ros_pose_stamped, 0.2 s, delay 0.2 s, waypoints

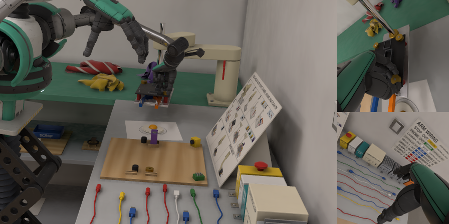R 393 -473 456, 0 0 -100, 100 0 0, 96, tips 15 -12 123, 21 106 124, 4 106 125, -13 107 122, -28 104 102. L 465 426 131, 0 0 -100, 45 -89 0, 15, tips 18 -32 124, 24 -62 125, 6 -61 124, -10 -41 59, -21 -40 53. Base. Camera 566 -1638 713, -4 95 -31, 99 7 8
right_pose: {position: {x: 0.3930, y: -0.4726, z: 0.4558}, orientation: {x: 0.707, y: 0.707, z: 0.002, w: 0.001}}
right_gripper: {position: 0.0960}
right_thumb: {thumb_x: 0.0150, thumb_y: -0.0120, thumb_z: 0.1231}
right_index: {index_x: 0.0211, index_y: 0.1057, index_z: 0.1242}
right_middle: {middle_x: 0.0040, middle_y: 0.1062, middle_z: 0.1253}
right_ring: {ring_x: -0.0125, ring_y: 0.1067, ring_z: 0.1216}
right_little: {little_x: -0.0282, little_y: 0.1044, little_z: 0.1022}
left_pose: {position: {x: 0.4650, y: 0.4259, z: 0.1307}, orientation: {x: -0.973, y: -0.231, z: 0.002, w: 0.000}}
left_gripper: {position: 0.0150}
left_thumb: {thumb_x: 0.0176, thumb_y: -0.0317, thumb_z: 0.1240}
left_index: {index_x: 0.0239, index_y: -0.0620, index_z: 0.1248}
left_middle: {middle_x: 0.0064, middle_y: -0.0614, middle_z: 0.1240}
left_ring: {ring_x: -0.0097, ring_y: -0.0407, ring_z: 0.0586}
left_little: {little_x: -0.0212, little_y: -0.0402, little_z: 0.0533}
base: {forward: 0.0000, left: 0.0000, turn_left: 0.000}

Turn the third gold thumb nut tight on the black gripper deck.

right_pose: {position: {x: 0.3928, y: -0.4719, z: 0.4558}, orientation: {x: 0.707, y: 0.707, z: 0.000, w: 0.000}}
right_thumb: {thumb_x: 0.0149, thumb_y: -0.0119, thumb_z: 0.1231}
right_index: {index_x: 0.0211, index_y: 0.1056, index_z: 0.1243}
right_middle: {middle_x: 0.0039, middle_y: 0.1062, middle_z: 0.1253}
right_ring: {ring_x: -0.0126, ring_y: 0.1067, ring_z: 0.1216}
right_little: {little_x: -0.0282, little_y: 0.1043, little_z: 0.1022}
left_pose: {position: {x: 0.4654, y: 0.4270, z: 0.1317}, orientation: {x: -0.988, y: -0.157, z: 0.002, w: 0.000}}
left_gripper: {position: 0.0005}
left_thumb: {thumb_x: 0.0179, thumb_y: -0.0597, thumb_z: 0.1127}
left_index: {index_x: 0.0217, index_y: -0.0491, index_z: 0.1203}
left_middle: {middle_x: 0.0052, middle_y: -0.0510, middle_z: 0.1190}
left_ring: {ring_x: -0.0097, ring_y: -0.0419, ring_z: 0.0562}
left_little: {little_x: -0.0213, little_y: -0.0412, little_z: 0.0509}
base: {forward: 0.0000, left: 0.0001, turn_left: 0.000}
